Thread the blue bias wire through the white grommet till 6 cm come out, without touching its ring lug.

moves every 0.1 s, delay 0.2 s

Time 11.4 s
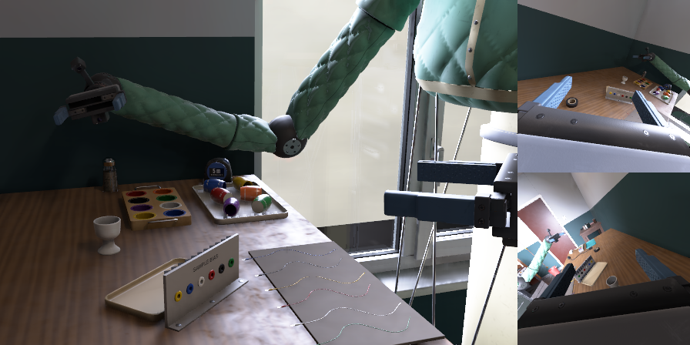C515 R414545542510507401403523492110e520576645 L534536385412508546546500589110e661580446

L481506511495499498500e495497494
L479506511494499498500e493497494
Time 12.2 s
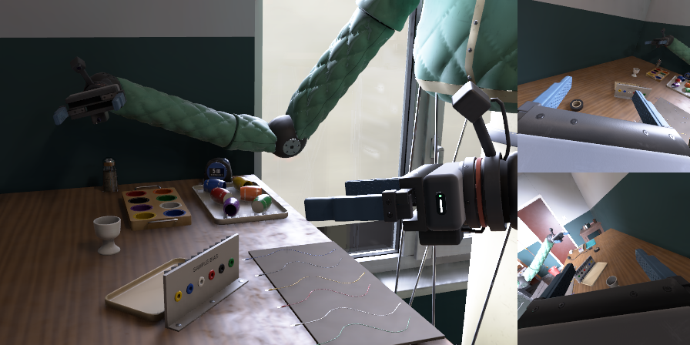C515 R414545542510507401403523492110e520576645 L515544395411520540543514589110e658578443

L466513528485499499500e488496493
L466513530484499500500e488496494
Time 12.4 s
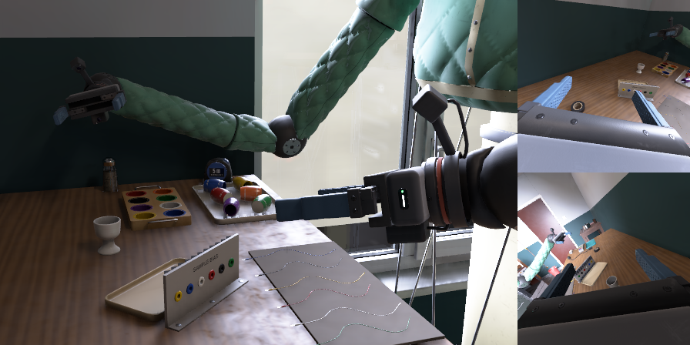C515 R414545542510507401403523492110e520576645 L508547400411524538543522588110e656578442

L466514534483500501500e487496494
L467514536482501502500e487496494
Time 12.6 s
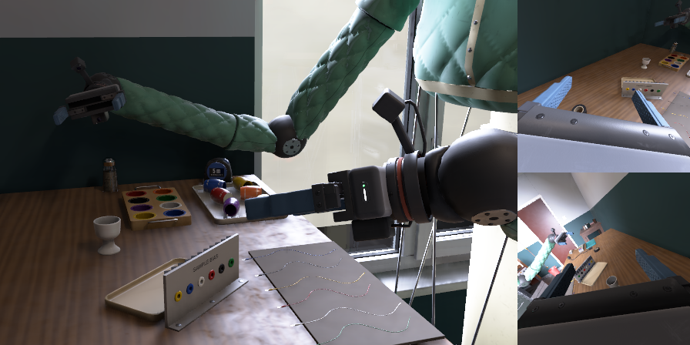C515 R414545542510507401403523492110e520576645 L501550405411529534543531585110e655577441

L467514540481501503500e486496494
L468514544480502504500e486496494
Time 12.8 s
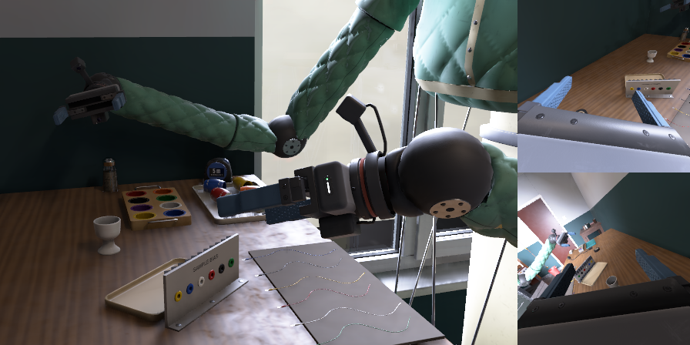C515 R414545542510507401403523492110e520576645 L493553412410532531542542580110e653576440

L471513547479503505500e487495493
L473512552477504506500e486495493
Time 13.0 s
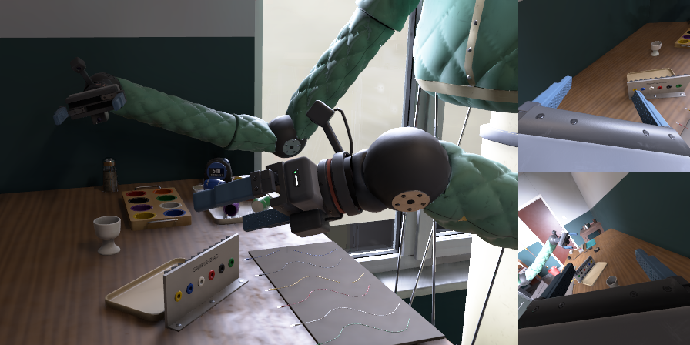C515 R414545542510507401403523492110e520576645 L486556421410534527542554573110e652576439

L476511555477505507500e487495494
L480511560477507509500e487495494
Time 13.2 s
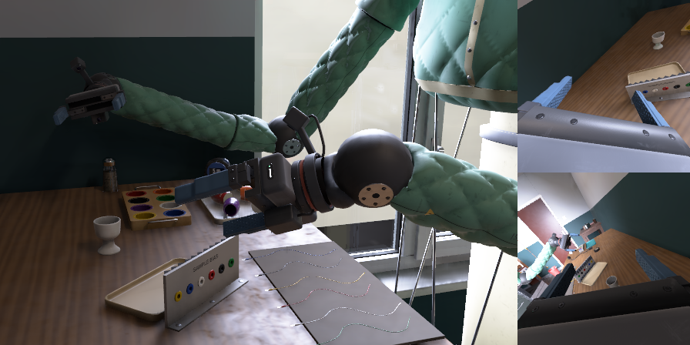C515 R414545542510507401403523492110e520576645 L480559431409534524541566563110e650574437

L484510565477509511500e487494493
L488510570476510512500e488494493
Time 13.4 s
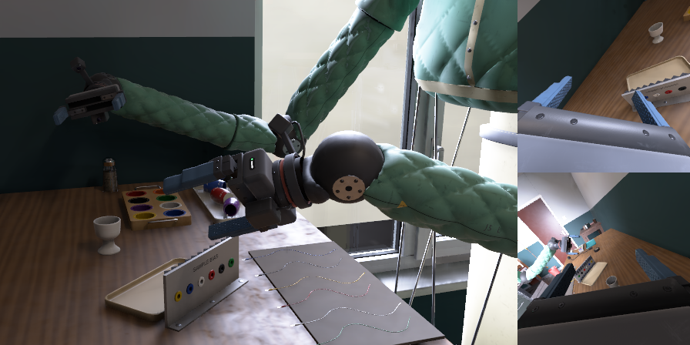C515 R414545542510507401403523492110e520576645 L475562442408533522540577549110e648574436

L493508574476511514500e487493492
L497502575476512517500e486492490
